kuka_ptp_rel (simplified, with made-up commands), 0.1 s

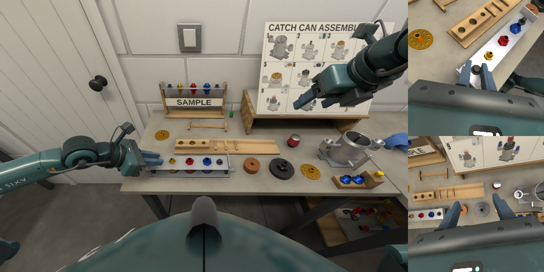R joints 108 73 -85 126 -95 84 49, 439 -280 259, 50 5 -86, 9 -100 0, 68. L joints 41 70 -61 128 -111 38 -3, 408 157 61, 40 -60 -69, -84 -55 -1, 20. Torso joints 408. Base. Head 0 46. Camera 109 0 478, 70 0 -72, 0 -100 0

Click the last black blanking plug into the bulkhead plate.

R: PTP_REL {A1 -0.01, A2 0.04, A3 0.01, A4 0.11, A5 -0.03, A6 0.01, A7 0.08}
R: GRIP(103.5)
L: GRIP(22.7)
